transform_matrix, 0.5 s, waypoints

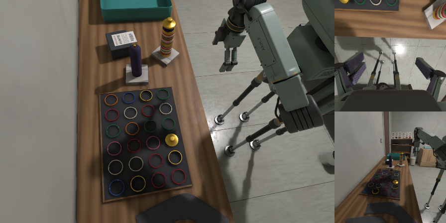R 526 -59 267, 0 0 -100, 0 -100 0, 119. Base. Camera 881 383 841, -17 -39 -91, -98 20 9
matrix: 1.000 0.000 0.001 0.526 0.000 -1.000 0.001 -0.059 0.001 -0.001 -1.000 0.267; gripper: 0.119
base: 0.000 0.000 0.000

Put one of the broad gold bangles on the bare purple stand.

matrix: 0.931 0.217 0.293 0.609 0.190 -0.975 0.118 0.072 0.311 -0.054 -0.949 0.173; gripper: 0.068
